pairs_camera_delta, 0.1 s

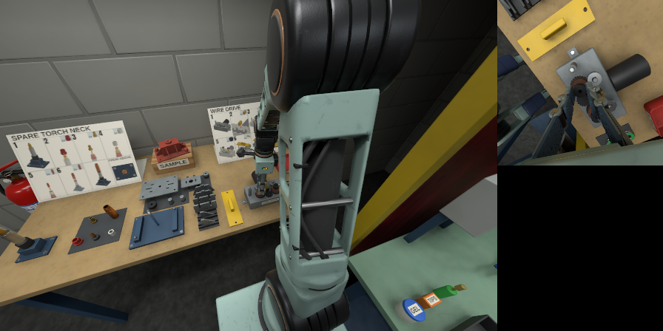R 51 90 685, 0 74 68, -4 -68 74, 25. Base. Camera 1478, 0 -74 -67

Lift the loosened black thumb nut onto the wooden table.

position x=+1 y=-1 z=-1 rotation rx=+0.2 ry=-19.5 rz=-17.8 grip=-25 | base forward=+0 left=+0 turn_left=+0.0
